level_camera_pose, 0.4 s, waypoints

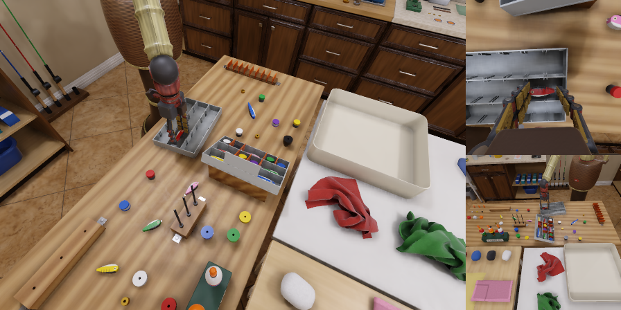R -182 658 575, 0 100 0, -35 0 -94, 60. Base. Camera 707, 4 81 59, 100 -5 0
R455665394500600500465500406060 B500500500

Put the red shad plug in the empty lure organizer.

R455671394500600500465500406070
